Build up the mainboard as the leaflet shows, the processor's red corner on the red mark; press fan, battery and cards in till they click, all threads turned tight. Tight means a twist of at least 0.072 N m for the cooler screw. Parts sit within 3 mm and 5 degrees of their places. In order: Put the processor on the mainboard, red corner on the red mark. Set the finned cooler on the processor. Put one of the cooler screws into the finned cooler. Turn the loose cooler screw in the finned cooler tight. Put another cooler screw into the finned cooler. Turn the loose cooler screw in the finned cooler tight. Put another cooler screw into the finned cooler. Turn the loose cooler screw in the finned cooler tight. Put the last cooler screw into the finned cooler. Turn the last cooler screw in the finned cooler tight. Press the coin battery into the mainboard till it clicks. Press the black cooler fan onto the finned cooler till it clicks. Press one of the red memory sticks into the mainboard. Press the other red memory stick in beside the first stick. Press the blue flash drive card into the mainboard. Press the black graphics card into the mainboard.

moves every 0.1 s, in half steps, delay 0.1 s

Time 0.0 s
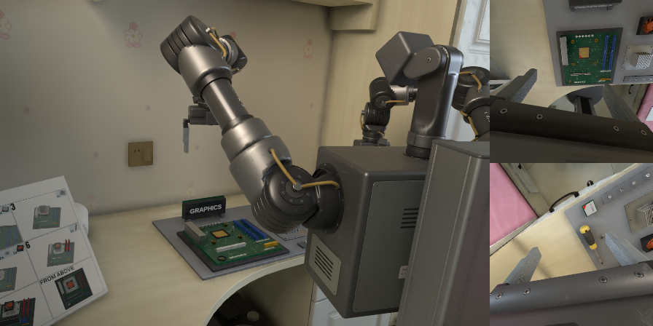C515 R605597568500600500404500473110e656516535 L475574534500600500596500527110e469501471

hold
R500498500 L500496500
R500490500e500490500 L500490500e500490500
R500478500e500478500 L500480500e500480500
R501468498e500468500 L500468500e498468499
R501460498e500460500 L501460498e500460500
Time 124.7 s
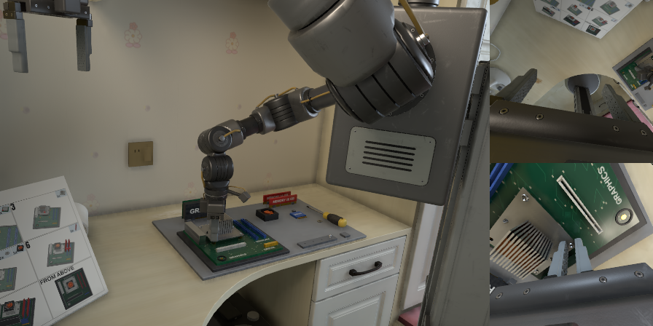C515 R484637522501600500518500402014e529543553 L421514415500600500542500591110e465441370

R500498500500368500500
R501498498498368499500e481466498
R502500501498368499500
R500500500498370499500
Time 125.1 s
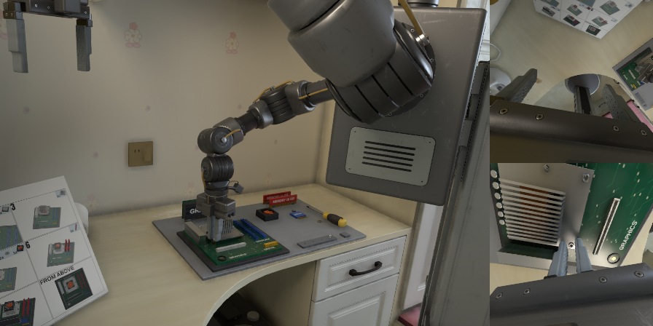C515 R484637522501600500588500453014e525537554 L421514415500600500542500591110e466441370

R500500500500368500500
R500498500500368500500e479466492
R500500500500366500500
R500500500498368499500
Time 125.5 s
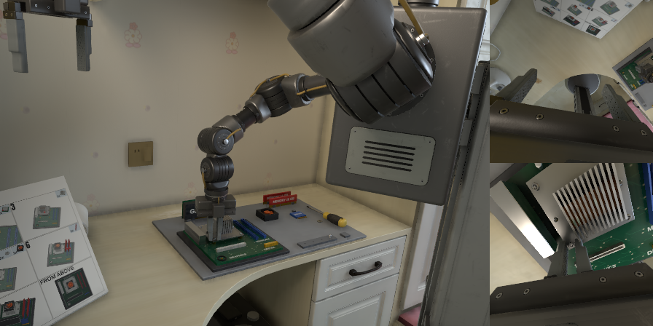C515 R484637522501600501592499539014e522531552 L421514415500600500542500591110e465441370

R500500500498366499500
R500498500498366499500e492484497
R502500501500368500500e502496504
R502500501498366499500e505506504
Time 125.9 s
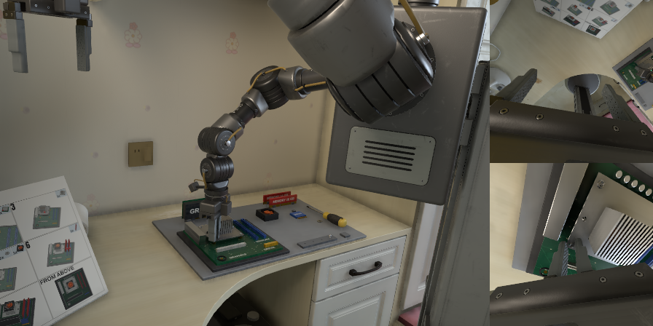C515 R484637522501600501527499596014e518526550 L421514415500600500542500591110e465441370

R500500500498368499500e503502502
R500500500498368499500e502498501
R500500500500394500493e503502502
R500498500500442500500
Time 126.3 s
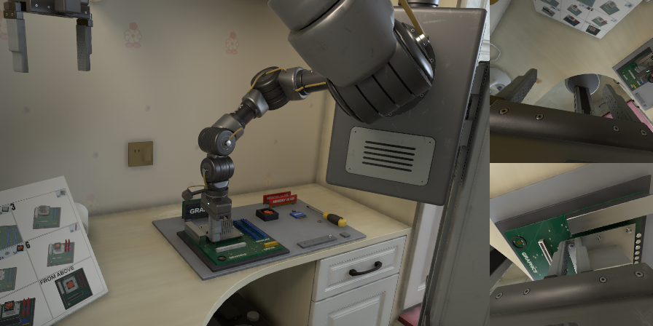C515 R484637523501600501433500575014e519527551 L422514415500600500542500591110e466441370

R500500500
R502500501500498500500
hold
R500500500500500500497
R500502500500528500500
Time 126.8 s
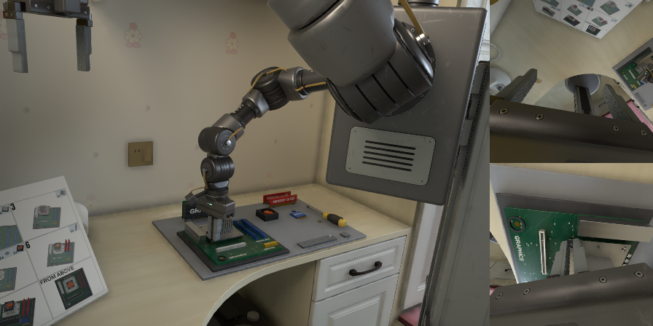C515 R484637522500600501423500564008e519527551 L421514415500600500542500591110e465441370

R500502500500574500500
R500502500500614500500
R500502500502632501500
R500502500502634501500
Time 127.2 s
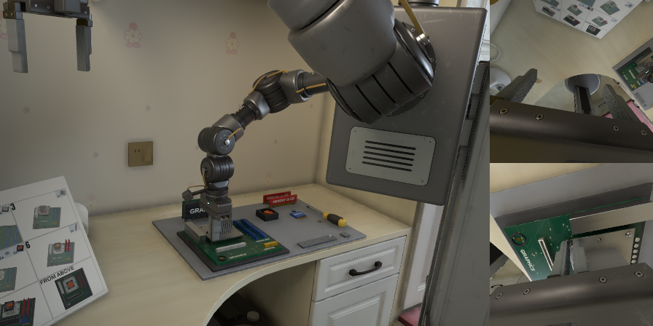C515 R484637522501600501465500594008e522531552 L421514415500600500542500591110e465441370

R500502500502634501500
R500502500500634500500
R500502500502634501500
R501502498502634501500e516528502
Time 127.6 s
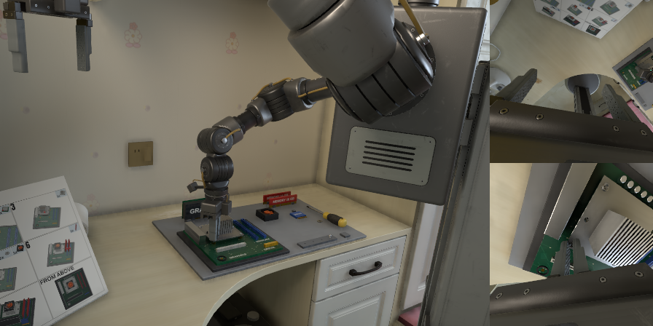C515 R484637523501600501551499586008e526538553 L421514415500600500542500591110e465441370

R501502498502636501500
R501502498500634500500
R501500498500634500500
R501500498500634500500e511518498
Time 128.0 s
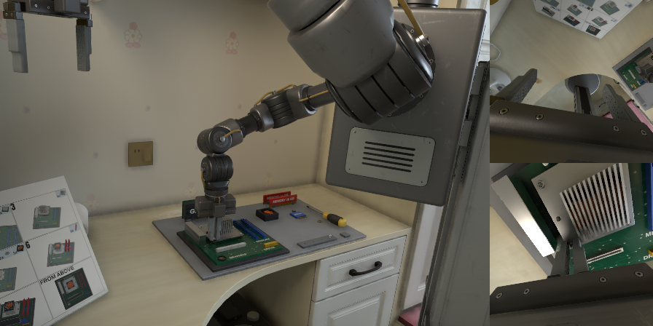C515 R484637523501600501597499525008e528542553 L421514415500600500542500591110e466442370

R501500498502634501500e506508499
R501500498502634501500e502498501
R500500500500632500500e502500501
R500500500500632500500e502500501
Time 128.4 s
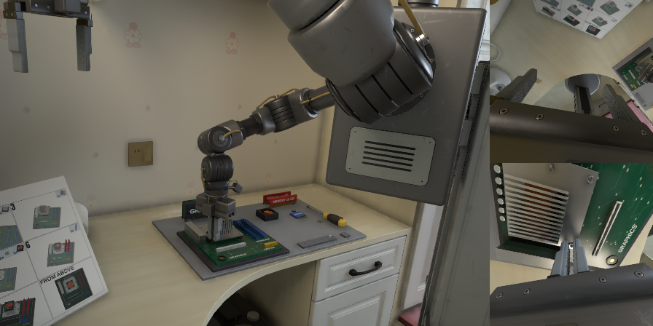C515 R484637523501600501579500439008e529545553 L421514415500600500542500591110e466441370

R500500500500634500500e502500501
R500500500502632501500e502502501
R500500500502634501500e502502501
R500500500502634501500e504508501
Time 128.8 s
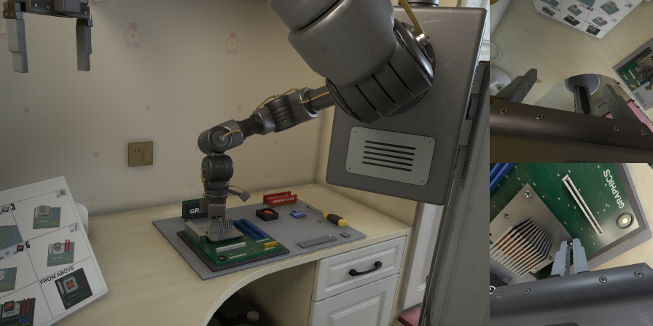C515 R484637522501600500502500400008e530545553 L421514415500600500542500591110e465441370

R500500500500632500500
R500500500500606500500
R500500500500560500500
hold
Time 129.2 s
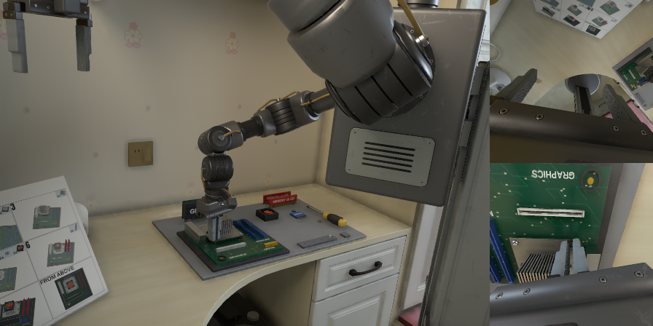C515 R484637522501600500426500433008e531547553 L421514415500600500542500591110e466442370

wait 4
R500502500
hold
hold
R500502500500500500506
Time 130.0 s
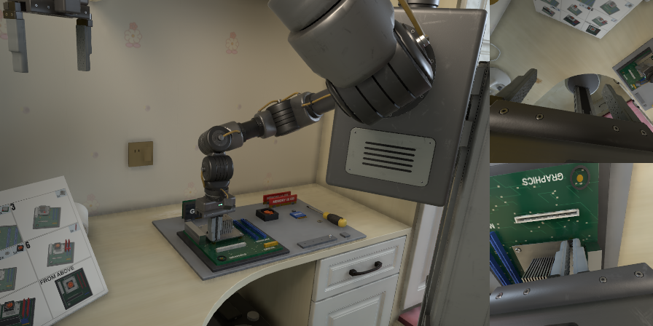C515 R484637522500600500421500439008e531548553 L422514415500600500542500591110e466442370

hold
hold
hold
R500500500500474500500
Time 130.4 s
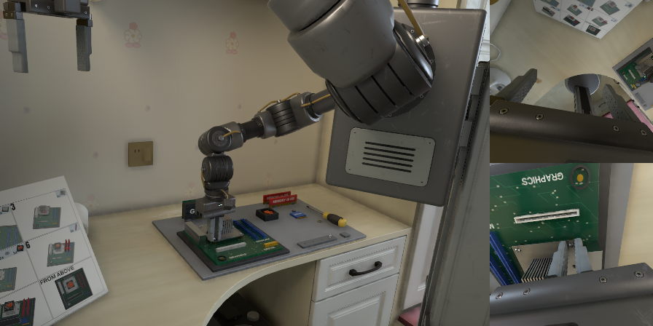C515 R484637523500600500421500439014e531548553 L421514415500600500542500591110e466442370

R500500500500426500500e492480504
R500500500500386500500
R501500498500370500500
R501500498498368499500e485470504
